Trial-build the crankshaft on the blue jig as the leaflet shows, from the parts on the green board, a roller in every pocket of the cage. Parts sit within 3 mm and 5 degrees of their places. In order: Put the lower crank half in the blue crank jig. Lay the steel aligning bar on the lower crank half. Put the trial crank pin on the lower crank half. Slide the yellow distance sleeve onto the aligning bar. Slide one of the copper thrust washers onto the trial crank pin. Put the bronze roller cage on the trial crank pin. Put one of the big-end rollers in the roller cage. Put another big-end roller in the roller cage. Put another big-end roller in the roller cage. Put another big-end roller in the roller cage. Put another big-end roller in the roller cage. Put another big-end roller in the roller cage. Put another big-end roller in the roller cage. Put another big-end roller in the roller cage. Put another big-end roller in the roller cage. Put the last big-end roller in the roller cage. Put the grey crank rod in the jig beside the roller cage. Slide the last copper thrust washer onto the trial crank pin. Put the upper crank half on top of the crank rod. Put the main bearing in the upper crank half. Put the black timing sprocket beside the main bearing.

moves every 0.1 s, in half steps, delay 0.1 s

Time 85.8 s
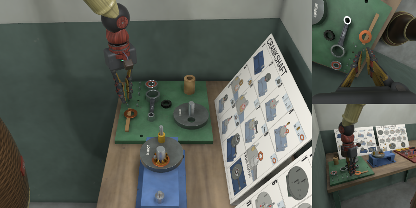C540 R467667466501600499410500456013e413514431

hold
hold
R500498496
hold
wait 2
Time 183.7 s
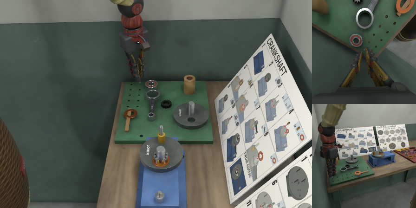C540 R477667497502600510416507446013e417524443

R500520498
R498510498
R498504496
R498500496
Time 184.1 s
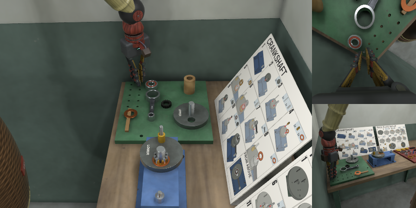C540 R477672497501600510416506446013e419527444

hold
hold
R498496498500500500487
hold
hold
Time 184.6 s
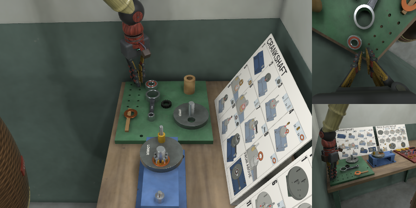C540 R477673497501600510416506446013e419528444

hold
hold
hold
hold
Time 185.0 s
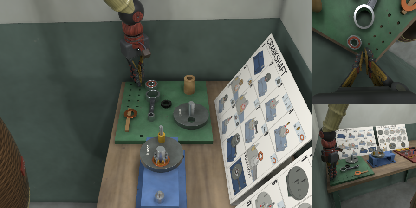C540 R477673497501600510416506446006e419527444

hold
hold
hold
hold
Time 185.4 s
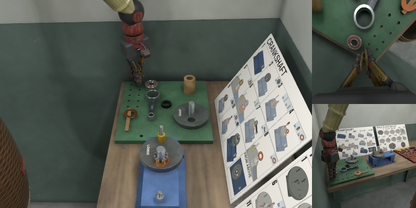C540 R477673497501600510416506446006e419527444

hold
R498476498
R500456496502502500500
R502446482502516500500
R502454466500532500500
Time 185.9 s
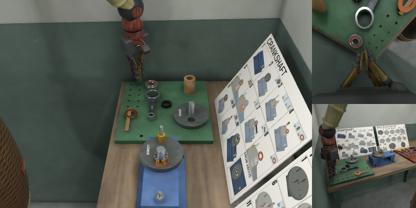C540 R477667497502599510416507447006e418525443

R507464450500548498500
R509470440502560498500
R509472434502566500500
R511470432502570500500
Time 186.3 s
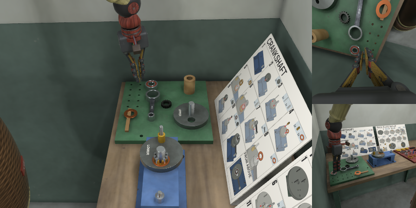C540 R478661487506599511402508480006e415518437

R511470430502570500500
R509472432502570500500
R509472432502570500500
R509472432502570500500
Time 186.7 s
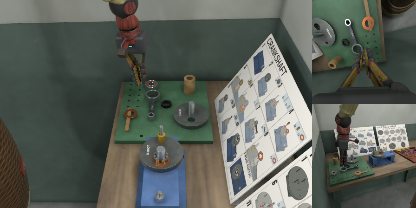C540 R481655473511599509405508530006e412511429

R511472432502570500500
R509472432502570502500
R509474430504570502500
R511472430504570500500
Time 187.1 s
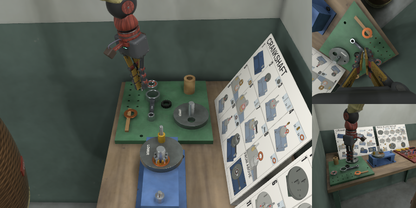C540 R483650460514599505431506572006e410506422

R509474430504570502500
R509474432504570502500
R509476432504570502500
R509476432504568502500
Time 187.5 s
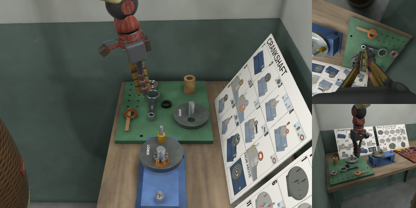C540 R485646446514599502474502596006e408503415

R509476432504568502500
R509476432506570504500
R509476432506570504500
R509476432506570504500
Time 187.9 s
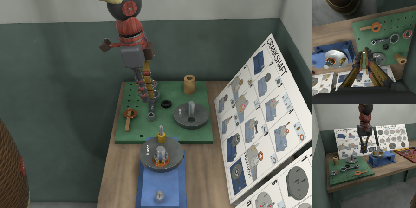C540 R487641432512599500523497597006e406500409

R509476432506570504500
R509478432506568504500
R509480432506568504500
R509482432506570504500
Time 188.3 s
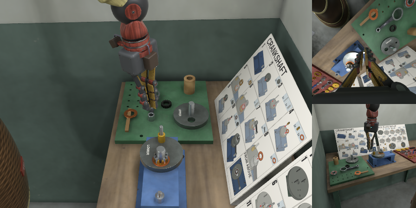C540 R489637418509600500566494575006e406499402

R509490432506570504500
R509496434506568506500
R507500434508568506500
R509500434508568504500
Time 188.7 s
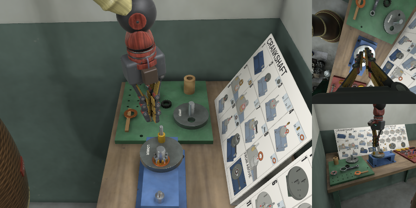C540 R491636405505600501594495534006e408499396

R507504434508568504500
R507506434508568506500
R509506434508568506500
R509510436508566506500
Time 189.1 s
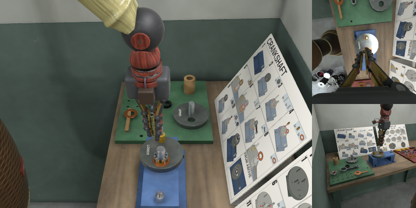C540 R493637391503600506599498485006e411500390

R507524442506560506500
R505536452506550506500
R502540468504536504500
R502534480502522500500
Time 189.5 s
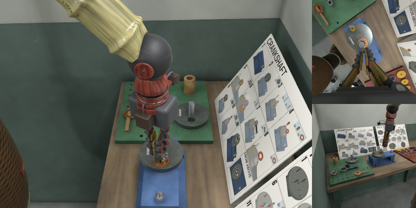C540 R495643380501599511585504448006e416504383

R498518492500510500500
hold
R496496502
hold
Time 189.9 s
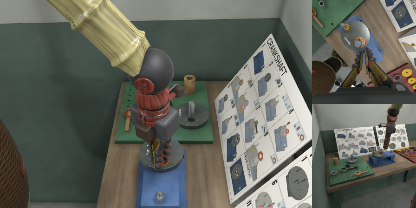C540 R496647378502599511581505442006e418506381

hold
hold
R498496502
R498496504
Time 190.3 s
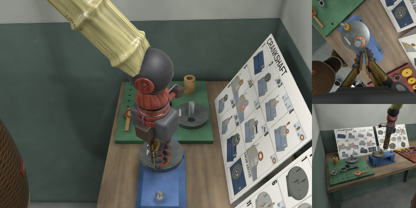C540 R495647378502599511581505442006e419506381

hold
hold
hold
R498498504
R496500508
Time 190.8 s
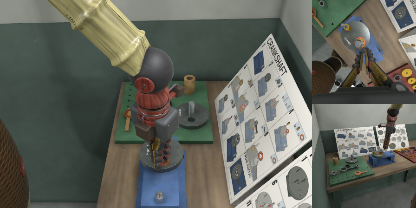C540 R496647378502599511581505442006e419506381

R496500512
R496500512
R498498512500502498500
R498500510
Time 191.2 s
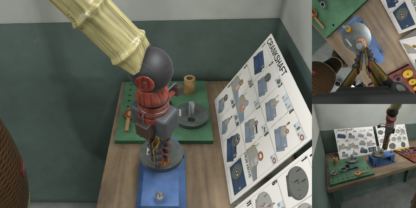C540 R495648380502599511581505442006e419506382

R498500508
R498502508
R498502506
R498502504
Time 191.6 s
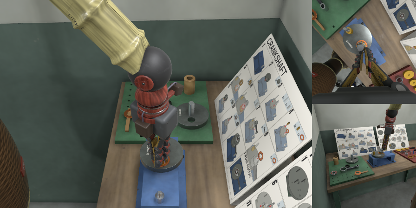C540 R495649382502599511581504441006e419507383

Re518502502
R498500500
R498500500
R496502500
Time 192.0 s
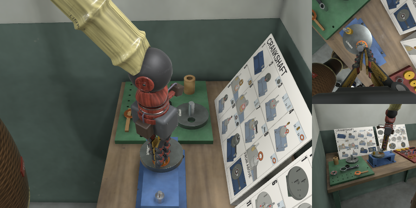C540 R496650382502599511581504441006e420507383

R496502502
R498502502
hold
R498498500
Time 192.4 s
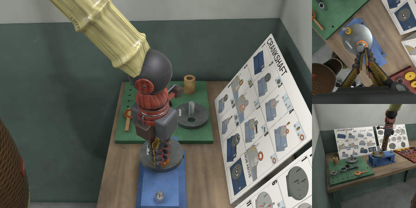C540 R496651382502599511581505441006e420507383

hold
hold
R498496500500500500510
R498496502500500500507
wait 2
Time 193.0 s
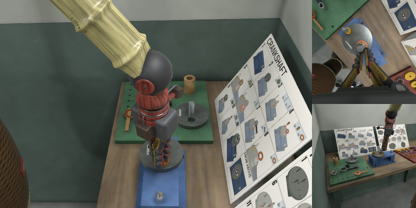C540 R496651382502599511581505441006e420507383

hold
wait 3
R498498500
R498494500
R496476498
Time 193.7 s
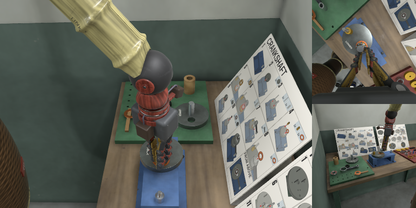C540 R496651382502599511581505441013e421507383

R494456500
R492442514498496500500
R492440536498492500514
R493446576498484498500
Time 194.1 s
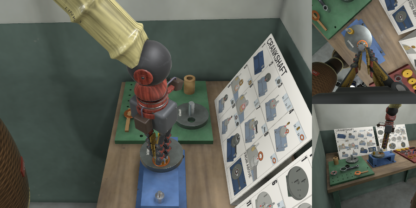C540 R495644383502599511581504442013e417504383

R491458610496476498500
R488472630494472500500
R488486634496470500500
R488510630496472500500
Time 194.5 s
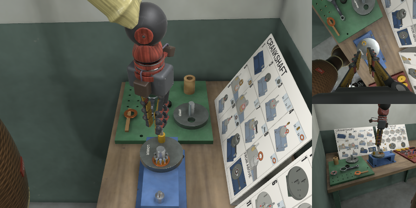C540 R494636402502600508589502454025e412499393

R486532624496472498500
R486554620498474500500
R491564616498474500500
R491572612498476500500
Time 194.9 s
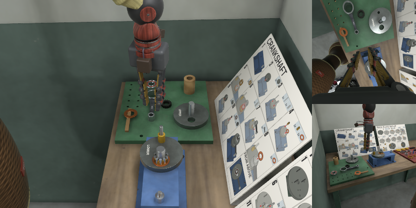C540 R492640425501600504596500471027e414503406

R491574608498476498500
R489568596498478498500
R491558582500482498500
R493542560500486498500
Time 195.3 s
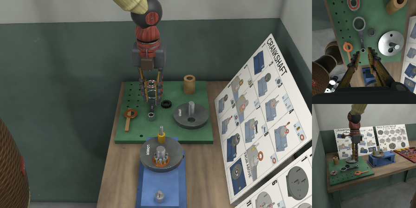C540 R490656451501600501599499489027e421513420

R496528538500490500500
R498512516
hold
hold
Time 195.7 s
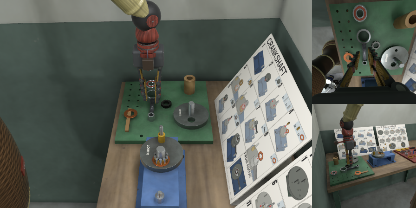C540 R489663461500600500600500497027e423518427

hold
hold
hold
R500498496
hold
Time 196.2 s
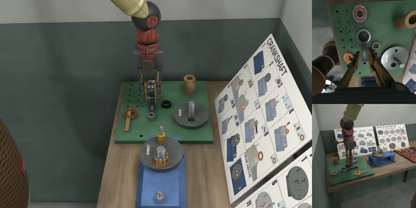C540 R489663461501600501600499497027e423518427

hold
hold
R498518498
R500538498
R498546498
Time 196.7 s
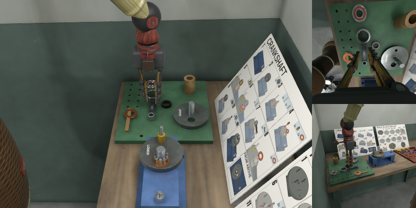C540 R490664461501600501600499497027e424519427

R502532498
R496520496
R498508496
R498502498
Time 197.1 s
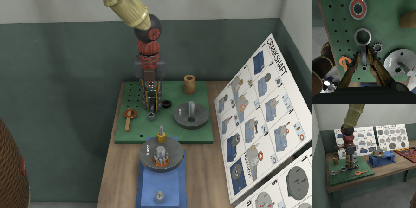C540 R490673461500600500600500497027e427524428

hold
R498498498
R498496498500500500480
hold
hold
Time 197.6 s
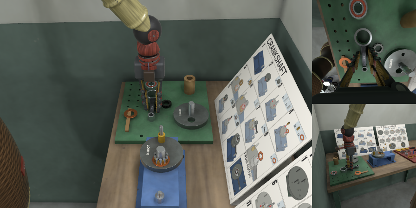C540 R490673461501600501600499497027e427525429

hold
hold
hold
hold
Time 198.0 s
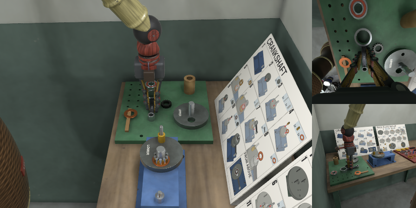C540 R490673461501600501600499497015e427525429

hold
hold
hold
hold
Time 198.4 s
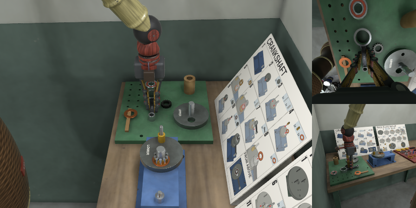C540 R490673461501600501600499497015e427525429

hold
R498484496
R500468494
R502450486502500498500
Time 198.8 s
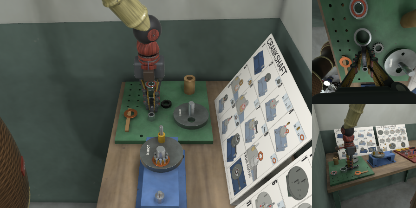C540 R489672460501600500600499497014e427524429

R500438472
R501428446
R505418424
R507412406
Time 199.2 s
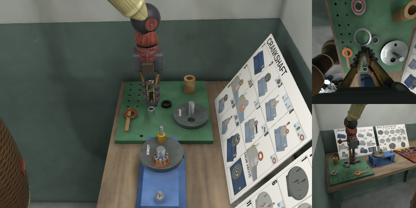C540 R490660453502600501600498497014e423516423

R509408398498502502500
R507408396
R509410394
R507430386500502500500
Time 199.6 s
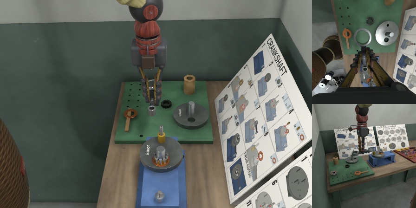C540 R491643433501600501600499496014e416505410

R510452376
R510478368
R514490364498502500500
R512502364
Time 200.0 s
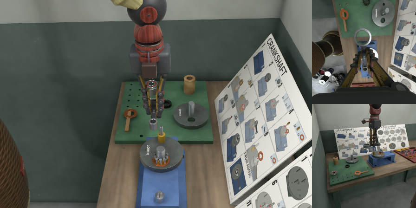C540 R494635408501600502600499495014e411499398

R510508366498502500500
R508518380498502500500
R505526400
R505528430
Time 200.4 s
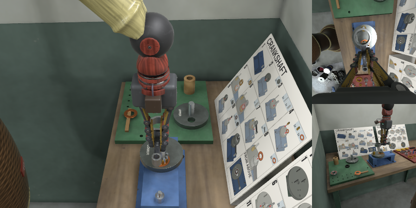C540 R496638382501600501600499493014e414501387

R503524456
R500512482
hold
hold
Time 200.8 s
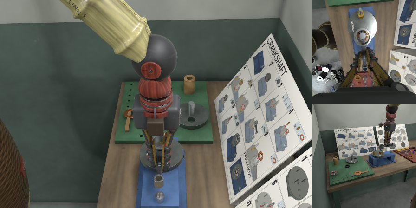C540 R497643374501600500600499493014e417504383

hold
hold
hold
hold
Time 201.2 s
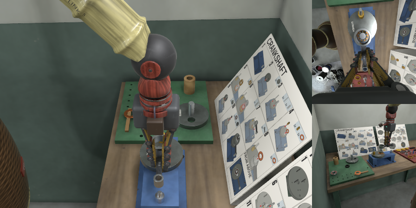C540 R496643374501600500600499493014e417504383

hold
R496494502
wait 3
R498496502
R498500502
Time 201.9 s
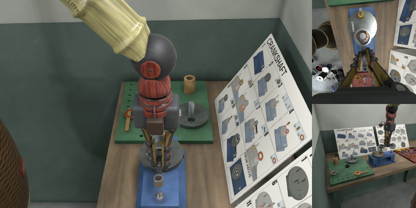C540 R496643374501600500600499493014e417504383

R496502502
R496504502
R496506502
R498506502
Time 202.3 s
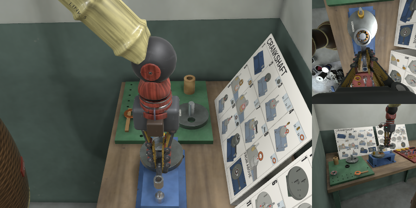C540 R496644374501600500600499493014e418504383

R498506502
R498506500
R496506500
R498504500
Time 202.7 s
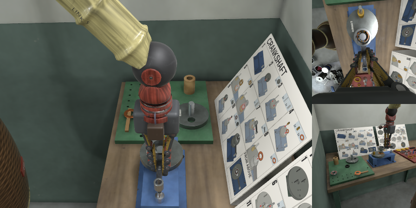C540 R496647374501600500600499493014e419506383

R498504502
R498506502
R498506502
R498506502
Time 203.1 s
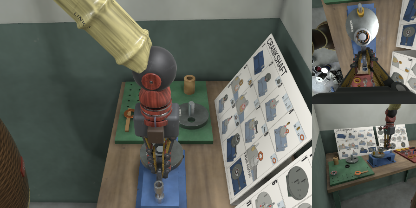C540 R496649374501600500600499493014e420507382

R496506502
R496506500
R496506500
R498506500
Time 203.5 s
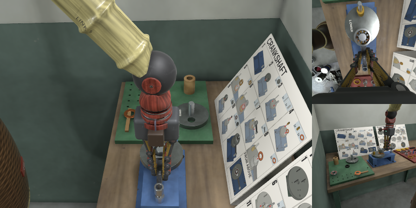C540 R496652374501600500600499493014e421508382

R498506502
R496494500
hold
hold
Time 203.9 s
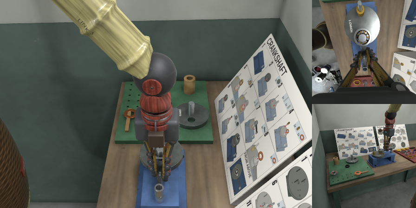C540 R496652374501600500600499494014e422509382

hold
hold
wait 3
R498498502
R498500502
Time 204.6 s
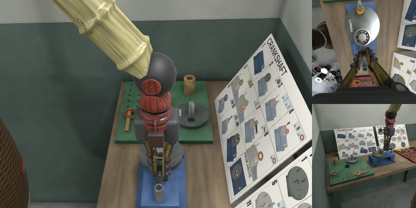C540 R496652374501600500600499494014e422508382

R498504502
R498504500
R496506500
R496506498
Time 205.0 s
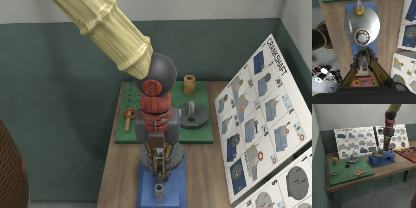C540 R497653374501600500600499494014e422509382

R496504498
R496502498
hold
R496498498500500500500
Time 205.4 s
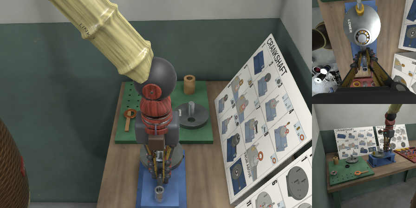C540 R497655374501600501600499494014e423510382

hold
hold
R498494500500500500500
hold
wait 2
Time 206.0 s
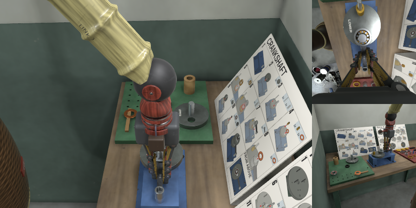C540 R497655374501600501600499494014e423510382

hold
hold
hold
hold
R498496500500500500513
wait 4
R496498502
